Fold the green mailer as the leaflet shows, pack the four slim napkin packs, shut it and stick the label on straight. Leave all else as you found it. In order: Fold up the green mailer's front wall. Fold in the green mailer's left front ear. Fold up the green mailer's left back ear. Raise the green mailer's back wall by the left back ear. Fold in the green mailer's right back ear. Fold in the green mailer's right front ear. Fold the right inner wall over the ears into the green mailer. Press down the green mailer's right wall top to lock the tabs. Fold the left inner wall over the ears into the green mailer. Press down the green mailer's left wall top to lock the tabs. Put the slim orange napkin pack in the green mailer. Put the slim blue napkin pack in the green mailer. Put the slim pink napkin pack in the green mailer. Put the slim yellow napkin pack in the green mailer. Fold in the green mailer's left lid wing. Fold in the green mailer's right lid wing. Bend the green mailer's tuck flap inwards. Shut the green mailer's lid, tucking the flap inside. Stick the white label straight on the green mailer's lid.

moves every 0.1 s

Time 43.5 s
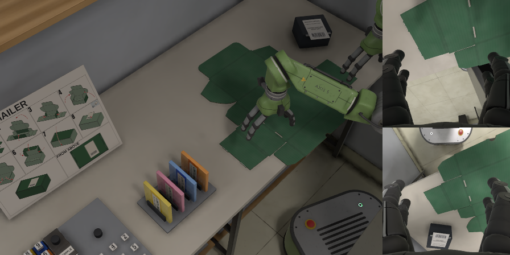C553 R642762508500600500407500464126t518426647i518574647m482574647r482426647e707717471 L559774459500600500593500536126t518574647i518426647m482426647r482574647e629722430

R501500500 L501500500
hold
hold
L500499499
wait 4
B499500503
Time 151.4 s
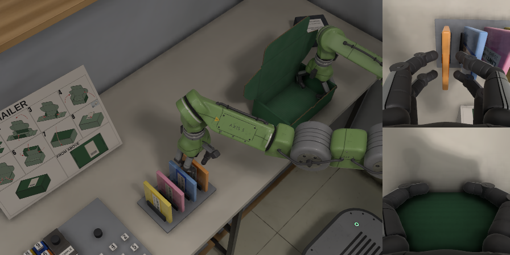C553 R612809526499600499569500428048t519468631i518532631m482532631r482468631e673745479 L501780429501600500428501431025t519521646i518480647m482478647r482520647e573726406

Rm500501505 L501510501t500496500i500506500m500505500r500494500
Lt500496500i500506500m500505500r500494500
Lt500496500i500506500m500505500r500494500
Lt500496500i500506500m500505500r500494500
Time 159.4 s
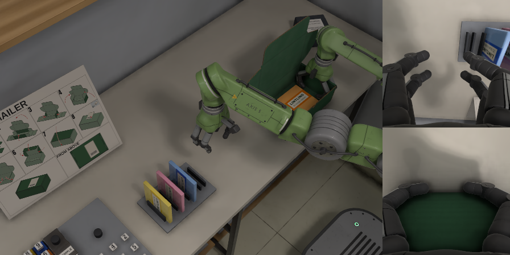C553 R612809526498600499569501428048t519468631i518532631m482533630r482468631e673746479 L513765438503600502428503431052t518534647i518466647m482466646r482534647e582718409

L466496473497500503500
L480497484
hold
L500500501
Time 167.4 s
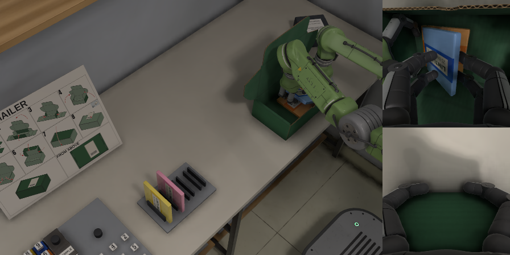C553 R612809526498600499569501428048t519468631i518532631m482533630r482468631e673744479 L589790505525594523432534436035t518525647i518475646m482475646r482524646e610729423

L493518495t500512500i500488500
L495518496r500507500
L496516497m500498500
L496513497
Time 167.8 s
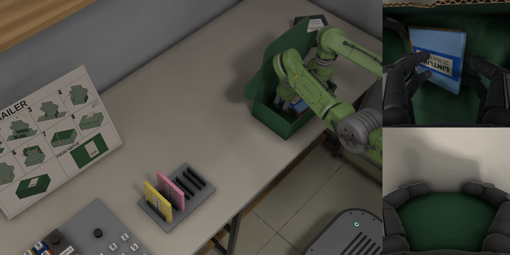C553 R612809526498600499569501428048t519468631i518532631m482533630r482468631e673744479 L587797503525594523432534436051t518534647i518466647m482466647r482534646e610732423

L495509498
L495504497
L495499495
L494485495498500502500
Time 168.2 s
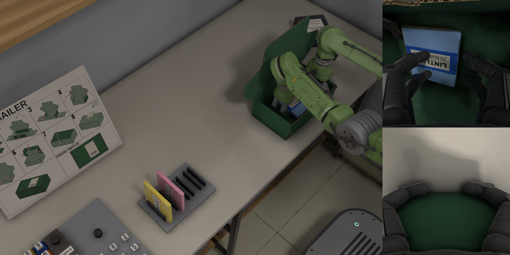C553 R612809526498600499569501428048t519468631i518532631m482533630r482468631e673744479 L585798501525594523431534436051t518534647i518466647m482466647r482534646e609732422

L493471495496500504500
L490458493495500505500
L487454489494500505500
L478458482494500505500
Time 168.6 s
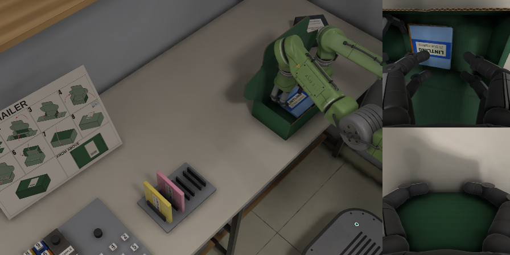C553 R612809526498600499569501428048t519468631i518532631m482533630r482468631e673744479 L581780497518597517429525434052t518534647i518466647m482466647r482534646e609726421

L469468474495500505500
Rr500497503 L462481468496500504500e491495492
L459490465496500502500
L458495464496500502500
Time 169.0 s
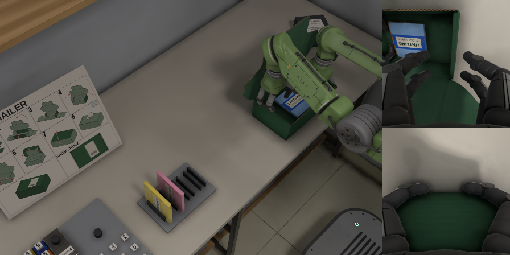C553 R612809526498600499569501428048t519468631i518532631m482533630r482468631e673745479 L565773483513598512428518432052t518534647i518466647m482466647r482534646e606723418

L458495465497499502500
L458495465497499502500
L458495464497500503500
L458495464
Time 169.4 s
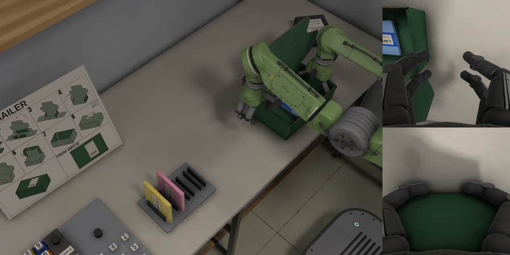C553 R612809526498600499569501428048t519468631i518532631m482533630r482468631e673745479 L547770468510599509428513432052t518534647i518466647m482466647r482534646e600721414

L458495465498500503500
L458495465497499503500
L459495465497499503500
L459495465497500502500
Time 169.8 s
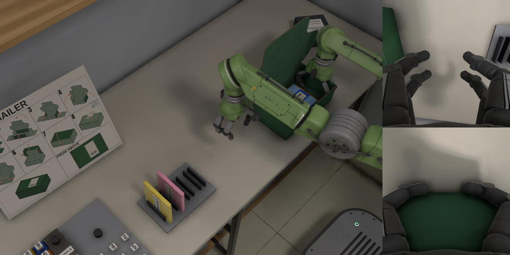C553 R612809526499600499569501428048t519468631i518532631m482533630r482468631e673745479 L529768452507600506429509431052t518534647i518466647m482466647r482534646e592719411

L458495465497500503500
L458495465497500503500
Re501502498 L459495465498499503500e475498493
L459495465498499503500
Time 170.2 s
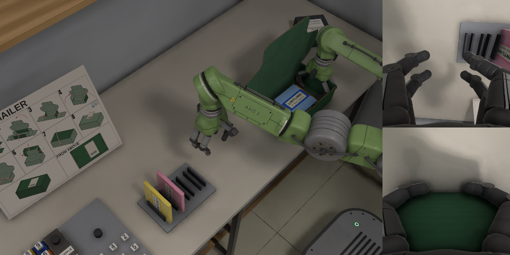C553 R612809526499600499569501428048t519468631i518532631m482533630r482468631e673744479 L512766437504600503429505430052t518534647i518466647m482466647r482534646e581717408

L459495466497500503500
L462495469497500503500
L468495474
L481497485
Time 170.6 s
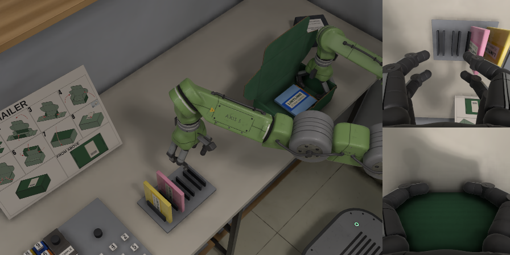C553 R612809526499600499569501428048t519468631i518532631m482533630r482468630e673744479 L497764424502600501429502430052t518534647i518466647m482466647r482534646e570713405

hold
hold
L501500502499500501500
hold
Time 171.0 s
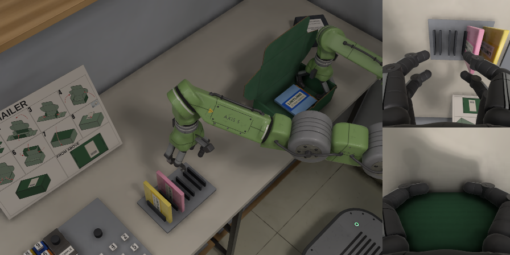C553 R612809526499600499569501428048t519468631i518532631m482533630r482468631e673744479 L496764423501600500429500430052t518534647i518466647m482466647r482534646e569713404

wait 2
L501500502
L495501496t500495500i500505500m500505500r500495500
L484504486
L475510477t500495500i500505500m500505500r500495500
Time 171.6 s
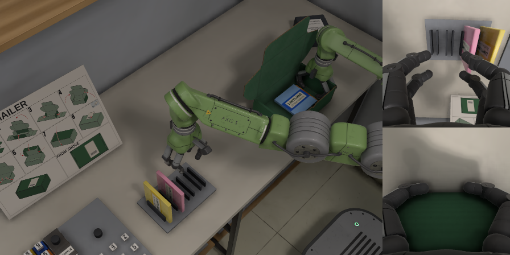C553 R612809526498600499569501428048t519468631i518532631m482533630r482468631e673744479 L493765421501600500429500430045t518530647i518469647m482469647r482531646e567712404

L473516474t500495500i500505500m500505500r500495500
L477523479500501501500t500495500i500505500m500505500r500495500
Rm500499504 L485528487t500495500i500505500m500506500r500495500
L493529494t500495500i500505500m500505500r500495500
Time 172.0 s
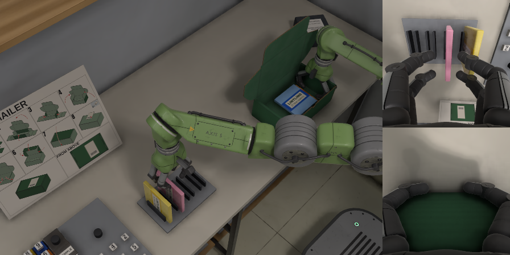C553 R612809526499600500569501428048t519468631i518532631m482533630r482468630e673744479 L484774412501600500428501431033t518524647i518475647m482475647r482525646e559711400

L498525499t500495500i500505500m500505500r500495500
L500517501t500495500i500505500m500506500r500495500
L500507501t500495500i500505500m500505500r500495500
Lt500495500i500505500m500506500r500495500
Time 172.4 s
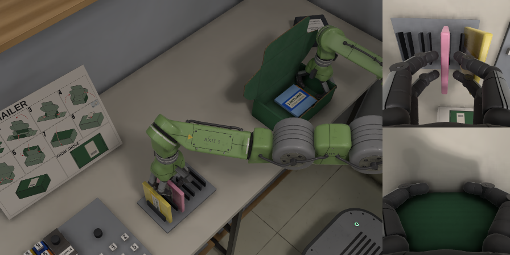C553 R612809526499600499569501428048t519468631i518532631m482533630r482468630e673744479 L483781411500600500428500431021t518518647i518480647m482482647r482519646e559714400

L501500501t500495500i500505500m500506500r500495500
Lt500495500i500505500m500506500r500495500
Lt500495500i500505500m500506500r500495500
Lt500495500i500505500m500506500r500495500
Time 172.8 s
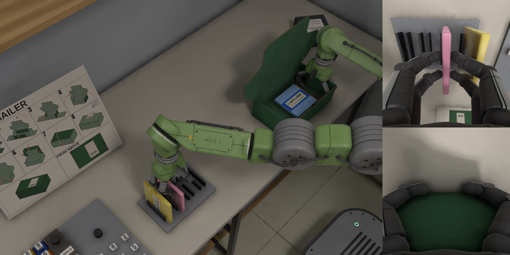C553 R612809526499600499569501428048t519468631i518532631m482533630r482468630e673744479 L483781411500600500428500431010t518512647i518486647m482487647r482514647e559714400

Lt500501500i500502500m500501499r500495500
Lt500497498i500505498m500506497r500496498
Lt500493497i500509496m500511495r500492496
Lt500489495i500513494m500516493r500488494
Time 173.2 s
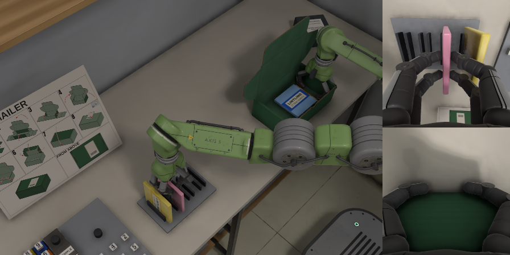C553 R612809526499600499569501428048t519468631i518532631m482533630r482468630e673744479 L483781411500600500428500431008t518511646i518488647m482489647r482512646e559714400

Lt500490496
Lr500488495
L501499502t500492497i500512495m500513495
hold
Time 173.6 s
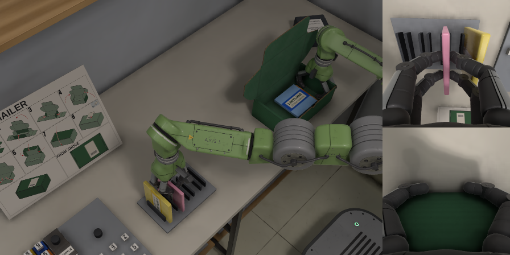C553 R612809526499600499569501428048t519468631i518532631m482533630r482468630e673744479 L483781411500600500428500431005t519510646i518488646m482490646r482511646e559714400

hold
hold
L501485501
L501468501
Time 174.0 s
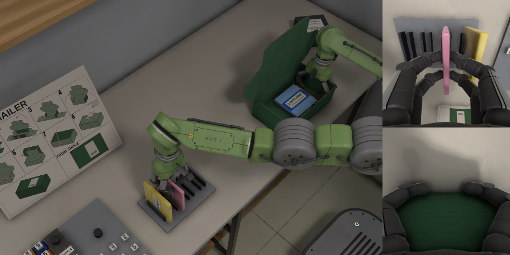C553 R612809526499600499569501428048t519468631i518532631m482533630r482468630e673744479 L483777411500600500428500431005t519510646i518488646m482490647r482511646e559714400

Rr500496503 L503455504
L509452508500500499500
L520459517501500498500
L531471527502500497500
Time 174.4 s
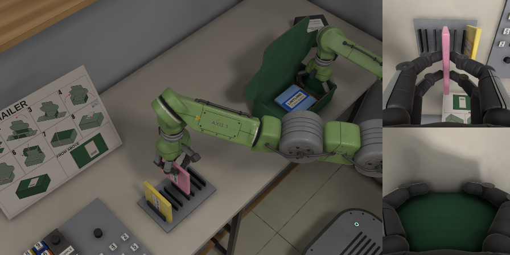C553 R612809526499600499569501428048t519468631i518532631m482533630r482468630e673744479 L489759416501600501428501431005t519510646i518488646m482490647r482511646e562708401

L539486534502500497500
L542495537502500496500e527507511
L543500537502500496500
L543501538503501496500
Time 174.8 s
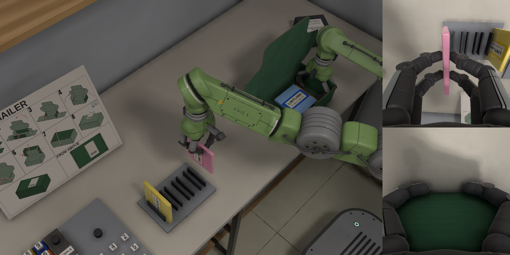C553 R612809526499600499569501428048t519468631i518532631m482533630r482468630e673744479 L506757430504600504428506431005t519510646i518488646m482490647r482511646e574710405

Rm500498505 L543501538503501496500
L543501538503500496500
L543501538502500496500
L543501538502500496500
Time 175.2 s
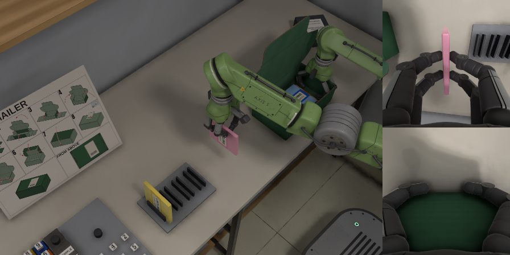C553 R612809526499600499569501428048t519468631i518532631m482532630r482467630e673744479 L524757446508599508428511432005t519510646i518488646m482490647r482511646e586711408

Rr500497504 L543501538503500496500
L543502538503500496500
L543502538503501496500
Re501502498 L542501539503500496500e517507507
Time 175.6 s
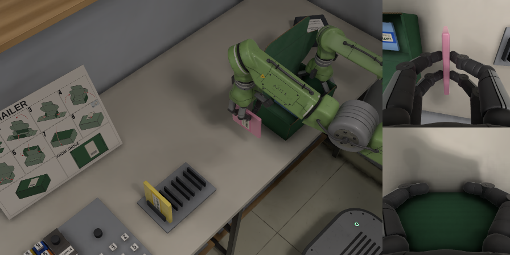C553 R612809526499600499569501428048t519468631i518532631m482532630r482468631e673744479 L542757461512599512428517432005t519510646i518488646m482490647r482511646e595711411

L541501539504500495500e514509507
L540502539505500494500e513506507
Rm500499504e501502498 L540503539505500494500e511507508
Re501501498 L540503539505500494500e510510509
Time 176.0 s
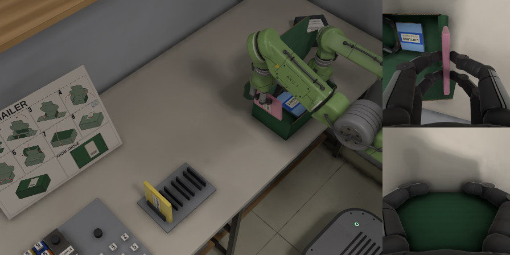C553 R612809526498600500569501428048t519468631i518532631m482533630r482468631e673744479 L559757477519597518430526434005t519510646i518488646m482490647r482511646e601714414

L540505539505500495500
Rr500497503 L539507539504500496500
L539511539503500496500
L538513538
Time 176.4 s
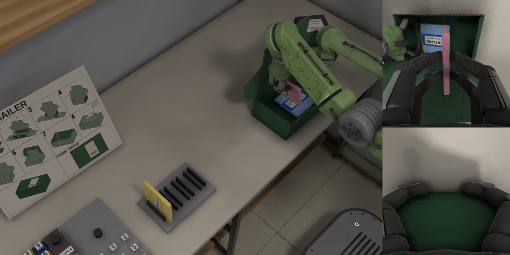C553 R612809526498600500569501428048t519468631i518532631m482532630r482468631e673744479 L576761493524594522432533435005t519510646i518488646m482490647r482511646e605718419

L537517537502500498500
L536520536
L532524532
L526527526
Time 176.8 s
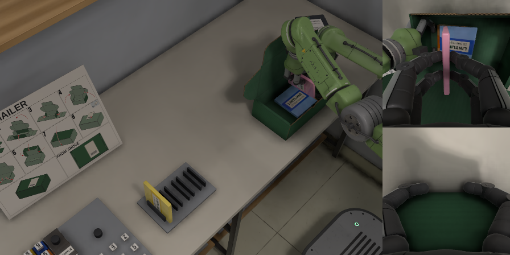C553 R612809526498600500569501428048t519468631i518532631m482532630r482468631e673744479 L591769507525594523432534435005t519510646i518488646m482490647r482511646e609721424

L516528517
L507525509
L501515503
hold
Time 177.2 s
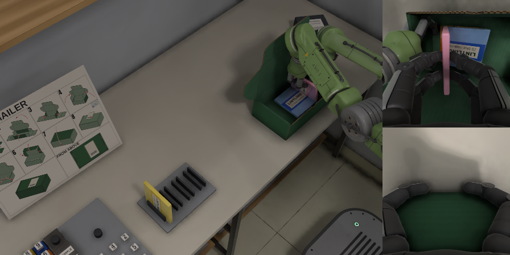C553 R612809526498600499569501428048t519468631i518532631m482532630r482468631e673744479 L594777510526594523432535436005t519510646i518488646m482490647r482511646e611725426

L499501500
hold
Lt500494497i500509496m500509496r500491496
L497502499t500498499i500503499m500503499r500497499
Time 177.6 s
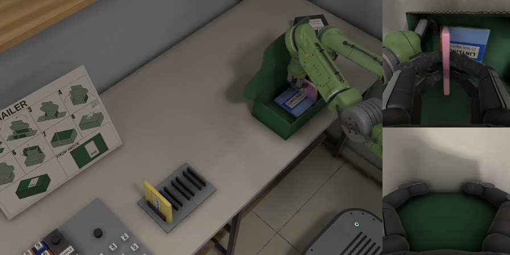C553 R612809526498600499569501428048t519468631i518532631m482532630r482468631e673744479 L594777510525594524432535436006t519510646i518488646m482490647r482511646e611725426

L496504497t500501500i500499500m500499500r500501500
L494507495t500501500i500499500m500499500r500501500
L492509493t500502500i500498500m500499500r500502500
L490512492t500502500i500498500m500498500r500502500
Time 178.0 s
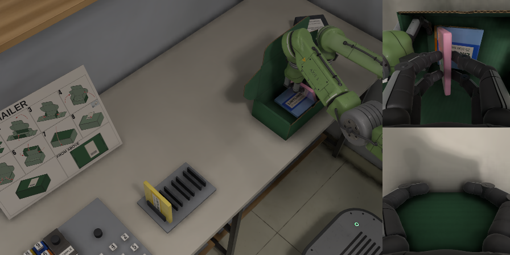C553 R612809526498600499569501428048t519468631i518532631m482532630r482468631e673744479 L592780507525594524432535436011t519513647i518486646m482487647r482514646e611726425

L489514492t500506500i500494500m500493500r500505500
L489516492t500511500i500489500m500486499r500512500
Rr500497502 L491518492t500515500i500485500m500483499r500516500
L493519494t500515500i500484500m500484500r500516500
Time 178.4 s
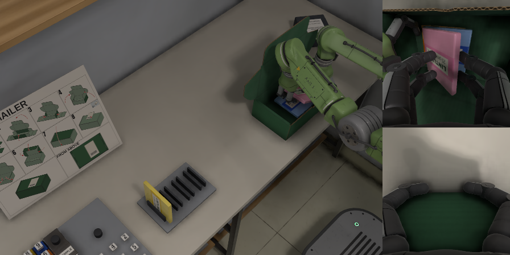C553 R612809526498600499569501428048t519468631i518532631m482532630r482467630e673744479 L588787504526594524432535436037t519527647i518474646m482473646r482527647e610729423

L494519495t500510500i500490500r500510500
L495517496m500495500
Rr500498503 L496516497
L496513498
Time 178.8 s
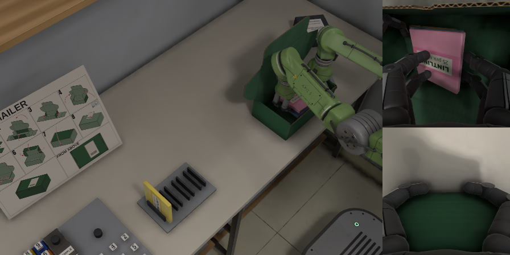C553 R612809526499600499569501428048t519468631i518532631m482532630r482467630e673744479 L586794502526594524432535436051t519534647i518466646m482466646r482534647e609732421

L496509497
L495504496
L494499496499500501500
L495486496498500503500
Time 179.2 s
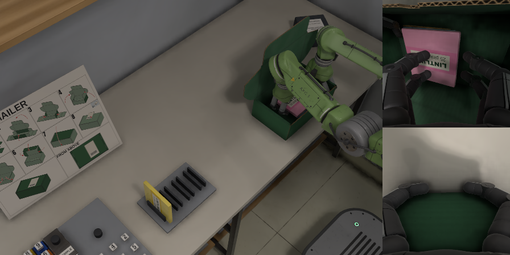C553 R612809526499600499569501428048t519468631i518532631m482532630r482467630e673744479 L584794500525594523432534435051t519534647i518466646m482466646r482534647e609732421

Rm500500504 L495471496496500504500
Rm500500505 L492460493494500505500
L486456489493500506500
Rr500498504 L476464480494500506500
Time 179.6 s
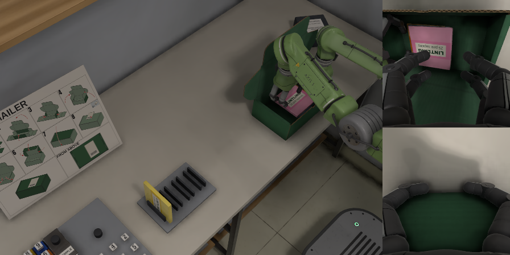C553 R612809526499600499569501428048t519468631i518532631m482533630r482468630e673744479 L579778496517597516429523433051t519534647i518466646m482466646r482534647e609726421

L467476472495500504500
L461486467496500503500
Re501502498 L459493466497500502500e488499491
L458496465498500502500e487500491
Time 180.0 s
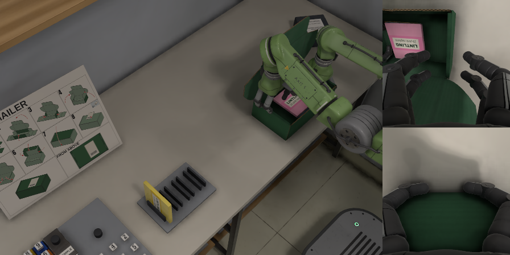C553 R612809526498600500569501428048t519468631i518532631m482533630r482468631e673743479 L563773481513598512429517432051t519534647i518466646m482466646r482534647e605723417

L459496465498500502500e486498491
L459495465497500502500e486497492
L459496465497500502500e484497493
L459496465497500502500e483497493
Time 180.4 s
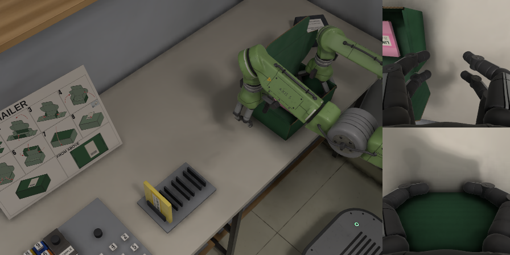C553 R612809526498600500569501428048t519468631i518532631m482533630r482468631e673743479 L545770466510599509428514432051t519534647i518466646m482466646r482534647e599722414

L459496465497500503500e483497493
Rm500499504e501503498 L460495466e481498493
L459495465498499503500
Rr500497503 L459496465498499503500
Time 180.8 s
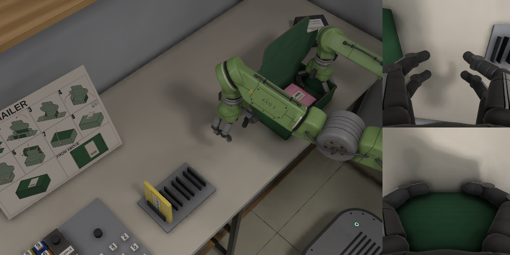C553 R612809526498600500569501428048t519468631i518532631m482533630r482468631e673743479 L528769451507599507428510431051t519534647i518466646m482466646r482534647e591721411

L460496466497500502500
L460495466497500502500
L460495466498500503500
L459495465498500503500
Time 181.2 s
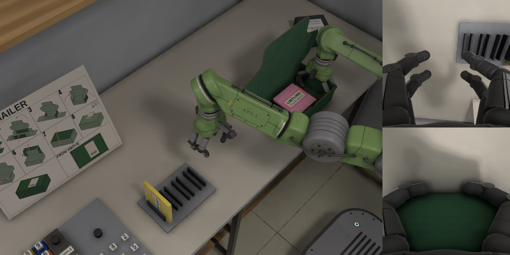C553 R612809526498600500569501428048t519468631i518532631m482533630r482468631e673743479 L511767436505600504428506431051t519534647i518466646m482466646r482534647e580718408

L459495466498500503500
L459495466497499503500
L461496466
L464495469498500503500
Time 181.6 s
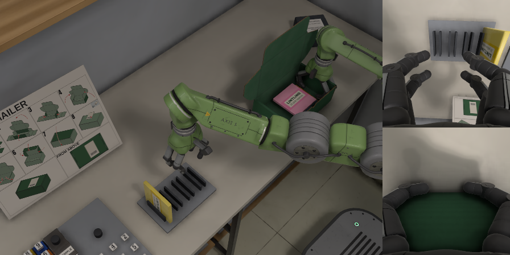C553 R612809526499600500569501428048t519468631i518532631m482533630r482468631e673743479 L494765421503600502428503430051t519534647i518466646m482466646r482534647e568713404

Rm500498504 L469496475498500503500
L482497486
L494499496
hold
